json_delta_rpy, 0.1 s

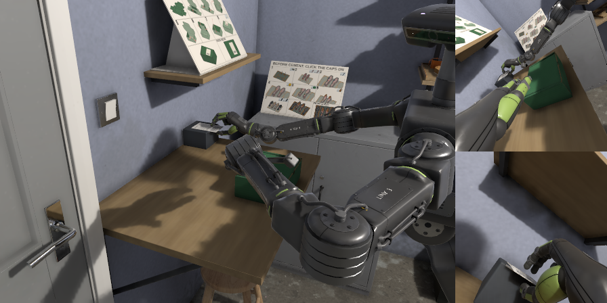R 797 -234 1000, 88 9 -47, 47 3 88, 23, tips 15 27 124, 24 65 126, 6 66 126, -10 40 66, -21 39 60. L 433 211 1040, 9 -21 -97, -38 89 -23, 29, tips 56 -104 74, 27 -144 96, 4 -154 102, -18 -145 98, -40 -123 85. Base. Camera 95 968 1515, 43 -80 -41, -88 -48 1

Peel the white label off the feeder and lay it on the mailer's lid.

{"right": {"grip": 0.14, "thumb": {"thumb_x": 0.2, "thumb_y": 1.6, "thumb_z": 0.2}, "index": {"index_x": 0.1, "index_y": -1.9, "index_z": 0.1}, "middle": {"middle_x": -0.8, "middle_y": -1.7, "middle_z": 0.0}}, "left": {"grip": 0.30}}
